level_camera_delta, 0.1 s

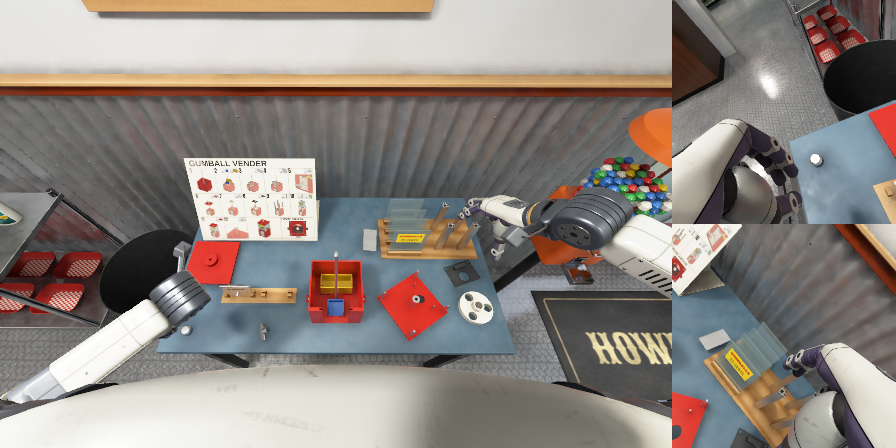R 324 519 321, 0 100 0, -32 0 95, 96, tips 15 -12 123, 23 106 124, 6 106 125, -10 40 66, -21 39 60. L -358 651 183, 6 98 16, 98 -9 17, 12, tips 15 -33 124, 24 -60 126, 6 -60 125, -10 -40 66, -21 -39 59. Base. Head 0 56. Camera 865, 0 83 56, 100 0 0

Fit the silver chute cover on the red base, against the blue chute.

R476527518500493500500t500500500i500500500m500500500r500499500l499500501 L500500500500500500499t500500500i500500500m500500500r500500500l500500500 B500500500 E500500
